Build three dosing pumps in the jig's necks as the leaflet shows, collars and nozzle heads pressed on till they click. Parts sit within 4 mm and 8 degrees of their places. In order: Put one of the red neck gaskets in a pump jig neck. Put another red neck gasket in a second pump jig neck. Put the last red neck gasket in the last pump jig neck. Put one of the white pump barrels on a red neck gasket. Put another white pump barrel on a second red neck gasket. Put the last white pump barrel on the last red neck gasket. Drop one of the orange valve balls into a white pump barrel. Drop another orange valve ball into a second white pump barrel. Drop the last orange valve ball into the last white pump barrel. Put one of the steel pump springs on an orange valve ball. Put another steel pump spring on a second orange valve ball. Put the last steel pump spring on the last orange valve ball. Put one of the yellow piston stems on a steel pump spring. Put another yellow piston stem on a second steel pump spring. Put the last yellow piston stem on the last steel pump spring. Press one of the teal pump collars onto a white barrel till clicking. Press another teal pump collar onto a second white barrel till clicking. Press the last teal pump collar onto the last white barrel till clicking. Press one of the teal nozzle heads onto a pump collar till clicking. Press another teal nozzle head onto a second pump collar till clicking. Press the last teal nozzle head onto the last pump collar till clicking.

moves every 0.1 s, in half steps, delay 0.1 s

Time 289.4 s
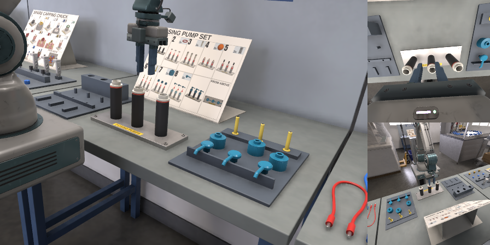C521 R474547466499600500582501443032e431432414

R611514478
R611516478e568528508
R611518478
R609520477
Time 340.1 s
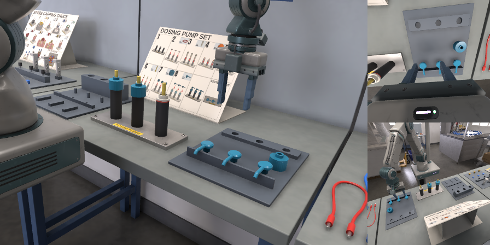C521 R535556424500600500582500442057e467448407

R591542453
R585546456
R577548461
R555544472
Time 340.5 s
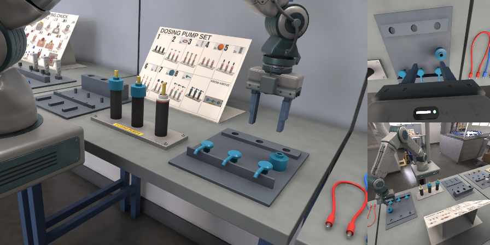C521 R551563416500600500581500442057e477458404

R531536486
R511520496
hold
R500500500
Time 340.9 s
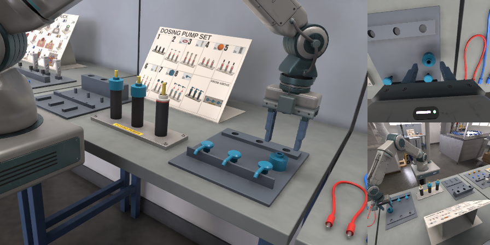C521 R559571412500600500581500442057e484466403

hold
hold
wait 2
R500522500
R498546500
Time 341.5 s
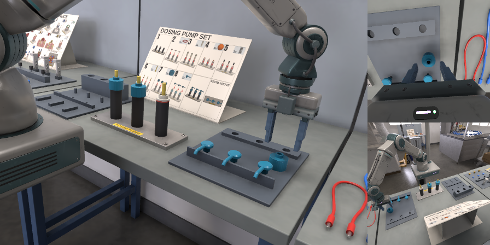C521 R559571412500600500581500442057e484466403

R498556500
R500546500
R500526500
hold
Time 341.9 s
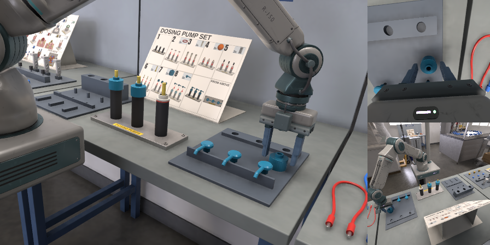C521 R559581412500600500581500442057e487471403

hold
hold
hold
R500500500498500500473
hold
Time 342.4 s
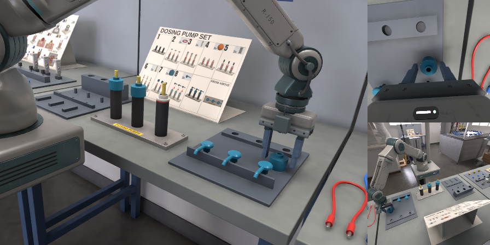C521 R559582412500600500581500442057e488471403

hold
hold
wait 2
R489476504
R475452511
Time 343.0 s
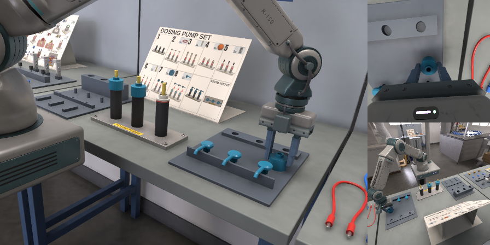C521 R559581412500600499581499442042e488472404

R452430523
R430428531
R417430536
R412434539
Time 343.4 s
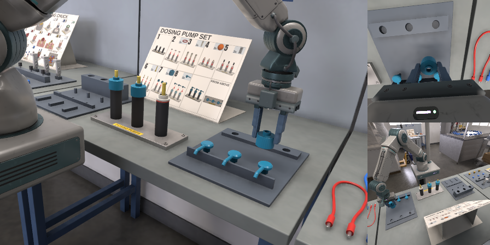C521 R548568417501600499581499442042e479460405

R410438543
R408442542
R403444543
R403446543502500502500
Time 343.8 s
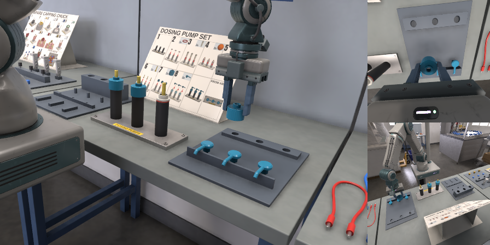C521 R529556425501600499582499442042e463446408

R403450545
R403452545
R401456545
R401458545
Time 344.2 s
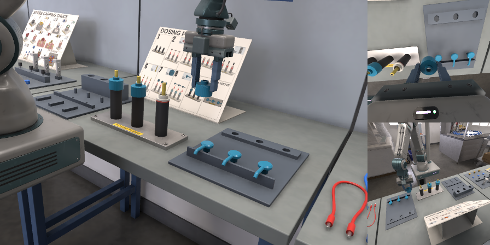C521 R509545434501600500581499442042e446436407

R403464545
R410474543
R432494531
R460510518
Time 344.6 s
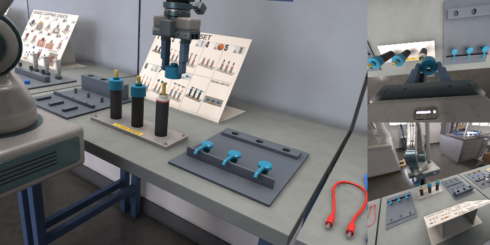C521 R490539443501600500581499442042e430430405

R482512509
R493506503
hold
hold
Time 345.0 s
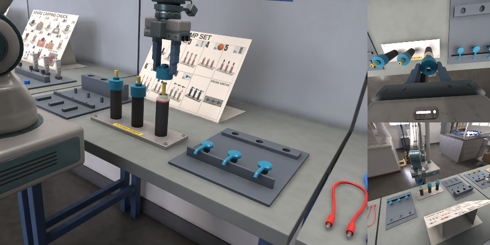C521 R486541445500600500582500442042e428430405

hold
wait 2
R502524500
R502548500
R502558500502498500500
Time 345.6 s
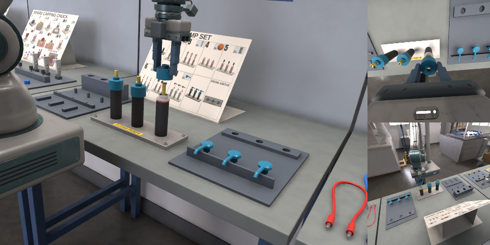C521 R487542445500600500582500442042e429430406

R500550498
R498544498
R498542500
R500530500
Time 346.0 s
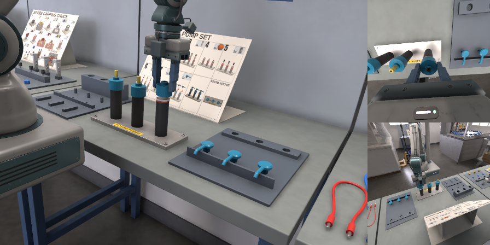C521 R487554445500600501582500443042e437433410

R500516500
hold
hold
R502500500
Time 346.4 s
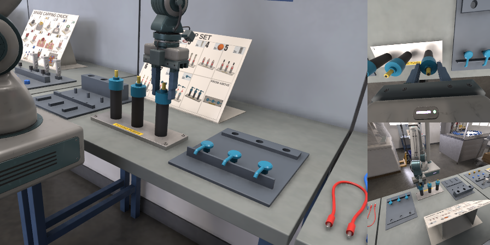C521 R486557445500600501582501443042e438433411

hold
hold
R502506500
R500510500
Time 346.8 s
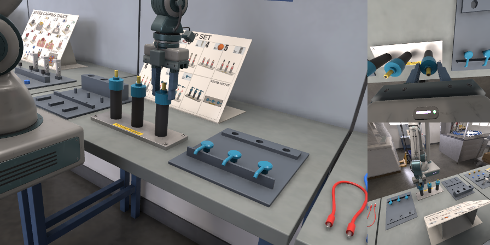C521 R486557445500600501582501443042e438434411

R500516500
R500520500
hold
R502516500
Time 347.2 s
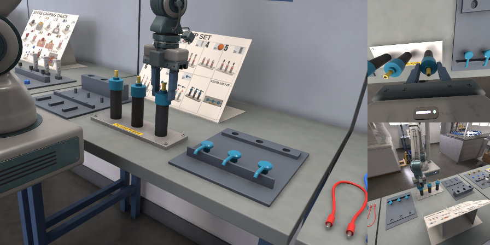C521 R486558445501600501582500443042e438434411

R502502500
R502490500
R502486500
hold
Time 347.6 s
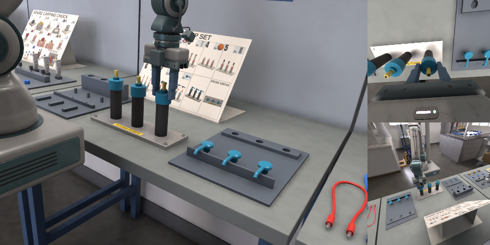C521 R486557445500600501582501443042e438434411

hold
hold
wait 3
R500508500
R502516500
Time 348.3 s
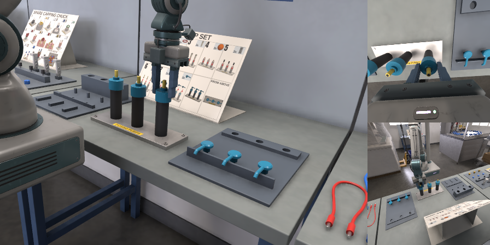C521 R486556445500600501582501443042e437433411

R502514500
hold
hold
hold
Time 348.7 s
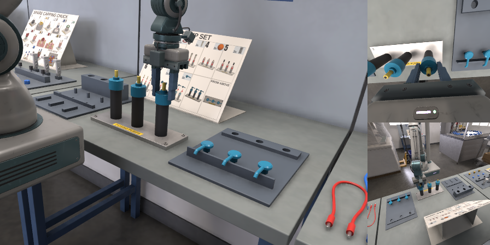C521 R486558445500600501582501443042e438434411

hold
R502504500500500500515
hold
hold
hold
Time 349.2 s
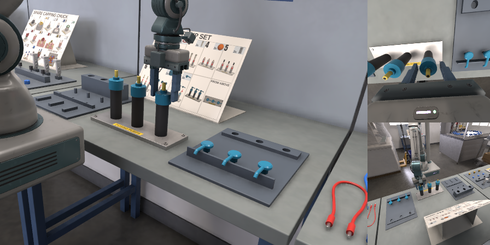C521 R487558445500600501582501443057e439434411

hold
hold
R500472500
R502444500
R509422496
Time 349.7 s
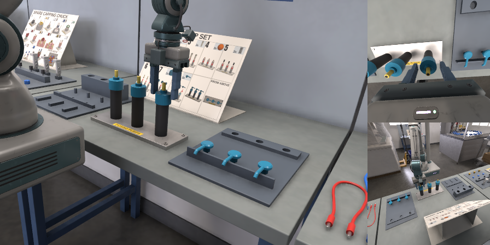C521 R487555445500600501582500443057e438433411

R519424486
R542450466
R561488449
R576526440
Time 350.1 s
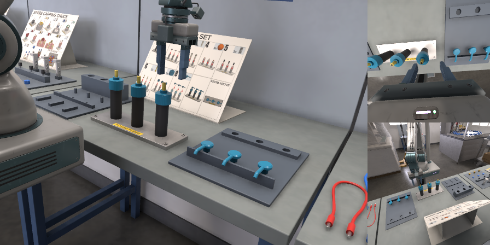C521 R493542440500600501582500443057e431430405

R578552436
R574568438
R569576443
R559584453
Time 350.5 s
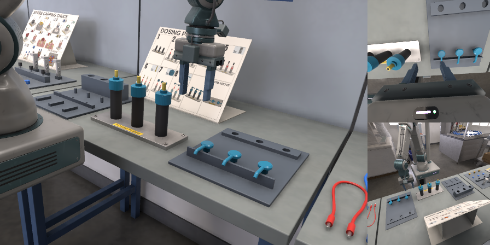C521 R510555426499600501582501443057e448437406

R547586461498500498500
R530572475
R515552489
R505528497
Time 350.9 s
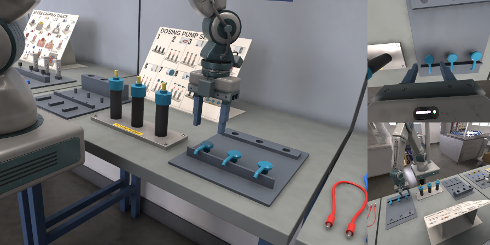C521 R517569421500600500582500443057e459443407

hold
hold
hold
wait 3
R498520502500502500489
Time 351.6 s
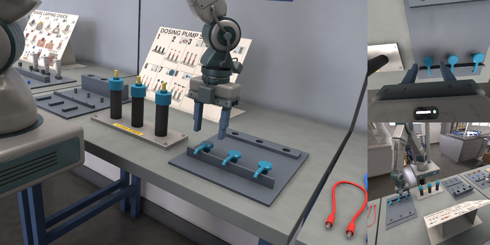C521 R517571421500600500582500443057e462445408

R498538502
R498544502
R500536500
R498522500
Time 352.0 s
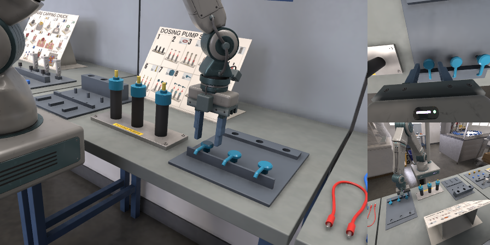C521 R516578421500600500581500442046e466449409

hold
hold
hold
hold
R500500500500500500474
